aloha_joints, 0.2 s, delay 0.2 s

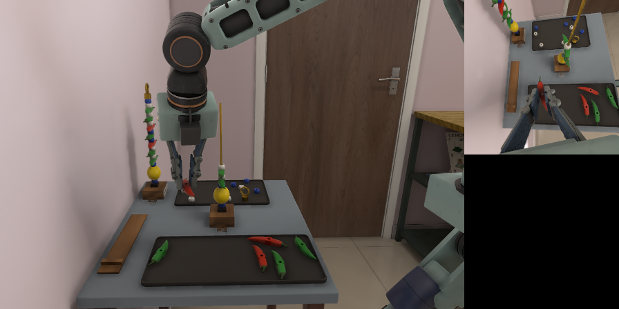R joints -23 44 -36 80 0 57 78, 623 -108 929, 6 -42 -91, -99 -14 0, 14. Torso joints 286. Camera 598 501 1170, -10 -95 -30, -99 11 0
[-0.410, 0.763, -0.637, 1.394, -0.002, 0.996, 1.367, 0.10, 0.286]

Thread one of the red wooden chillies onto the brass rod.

[-0.342, 0.676, -0.684, 1.287, -0.020, 1.178, 1.318, 0.07, 0.286]
